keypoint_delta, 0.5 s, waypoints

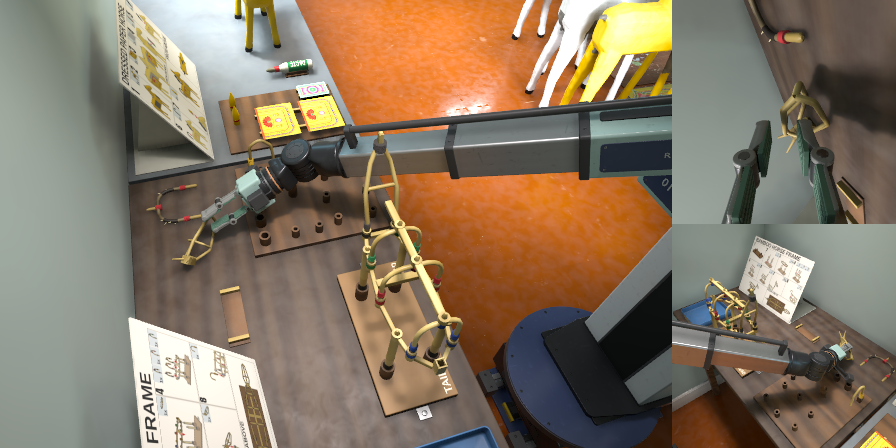R -241 835 665, -83 39 -41, 48 86 -15, 24. Base. Camera 884, 2 79 62, 100 -3 0

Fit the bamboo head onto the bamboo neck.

R483509492500499499500499499 B500500500
